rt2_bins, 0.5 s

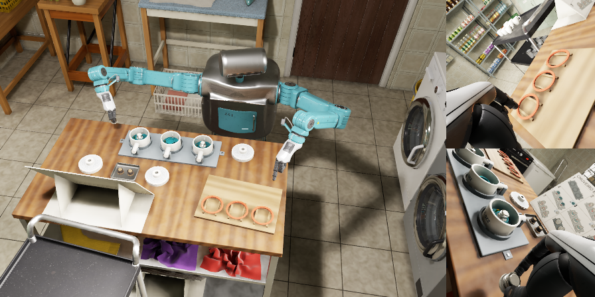R 383 -576 77, 0 0 -100, 86 51 0, 10, tips 15 29 124, 15 62 125, 7 44 67. L 639 231 152, 0 0 -100, -90 44 0, 72, tips 15 12 123, 15 -106 124, 6 -43 74. Base. Camera 1784 138 1418, -69 -9 -72, -15 99 2

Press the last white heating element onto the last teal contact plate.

0 146 206 146 128 127 135 255 129 135 125 130 121 125 128 129 125 128 128 128 128 128 128 65 128 128 128 128 128 128 128 128 128 128 128 128
